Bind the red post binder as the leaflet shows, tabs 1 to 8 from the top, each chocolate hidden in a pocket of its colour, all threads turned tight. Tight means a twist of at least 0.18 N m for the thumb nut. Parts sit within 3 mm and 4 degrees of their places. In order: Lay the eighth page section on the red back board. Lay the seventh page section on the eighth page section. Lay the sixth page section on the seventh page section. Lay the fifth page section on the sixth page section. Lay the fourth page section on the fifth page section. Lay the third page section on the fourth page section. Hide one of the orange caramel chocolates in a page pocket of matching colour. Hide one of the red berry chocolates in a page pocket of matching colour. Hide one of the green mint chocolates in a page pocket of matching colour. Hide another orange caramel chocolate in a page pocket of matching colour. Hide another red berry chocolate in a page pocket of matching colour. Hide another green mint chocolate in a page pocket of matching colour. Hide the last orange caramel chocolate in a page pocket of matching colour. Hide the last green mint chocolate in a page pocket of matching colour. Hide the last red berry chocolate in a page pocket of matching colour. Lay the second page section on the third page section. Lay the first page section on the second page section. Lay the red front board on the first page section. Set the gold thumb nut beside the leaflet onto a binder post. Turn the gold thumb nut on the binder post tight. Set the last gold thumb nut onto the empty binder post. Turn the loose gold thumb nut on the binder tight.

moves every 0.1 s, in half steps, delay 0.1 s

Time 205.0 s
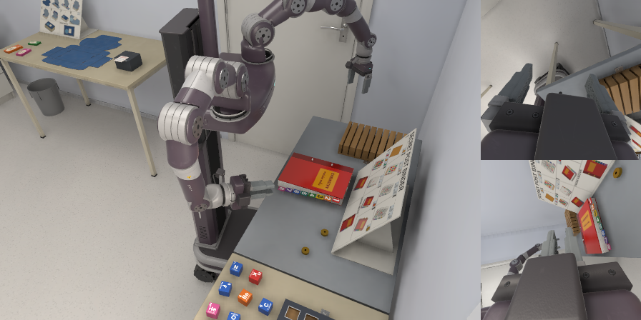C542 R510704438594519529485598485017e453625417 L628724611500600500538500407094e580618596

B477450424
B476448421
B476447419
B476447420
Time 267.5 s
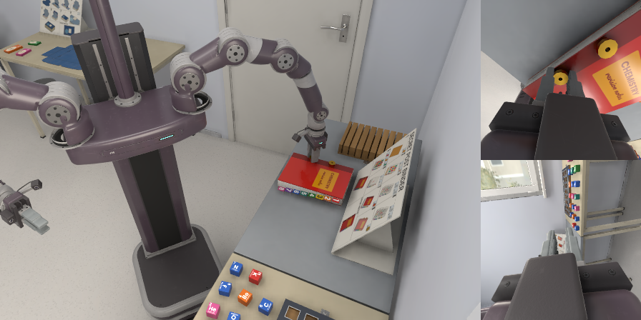C542 R350704409583519448479598501017e297625438 L562746520500600500516500401025e526630513

L498500499500614500500
L498500499500614500500
L498500499500614500500
L498500499500614500500
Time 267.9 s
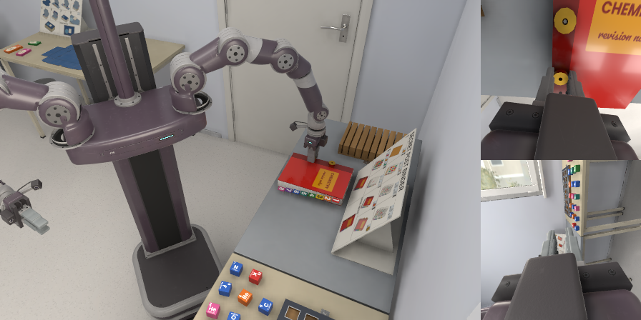C542 R350704409583519448479598501017e297625438 L562746520500600500444500417025e526630513

L498500499500614500500
L500500500501614498500
L500500500501612498500
L500500500501614498500
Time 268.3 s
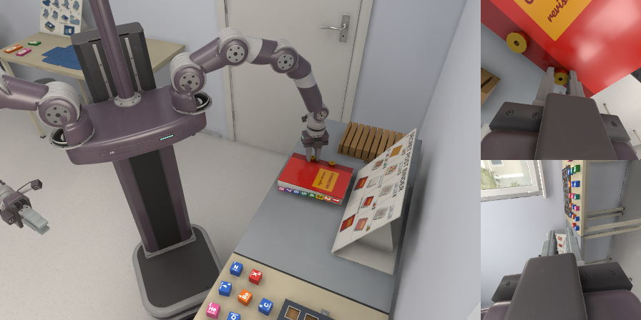C542 R350704409583519448479598501017e297625438 L562747520500600500401500489025e526630513

L500500500501612498500
L500500500501612498500
L500500500500604500500
L500500500500566500500
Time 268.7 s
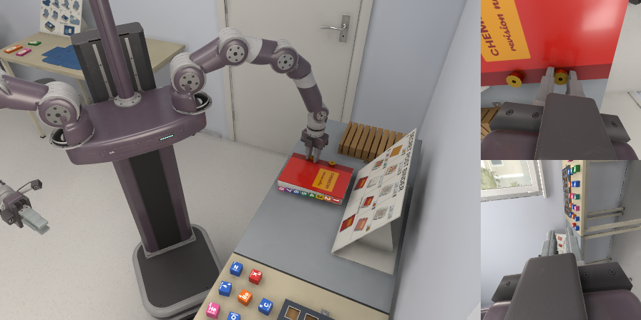C542 R350704409583519448479598501017e297625438 L562747520500600500434500575025e526630513

L500500500500524500500
hold
hold
L500500500500452500511
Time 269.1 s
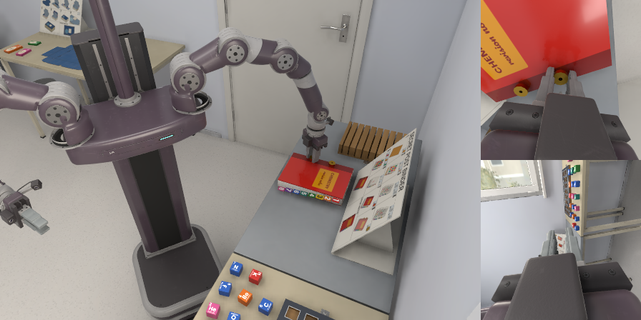C542 R350704409583519448479598501017e297625438 L562747520500600500450500587025e526631513

L500500500500402500500
L500500500500386500500
L500500500500388500500
L500498500500388500500
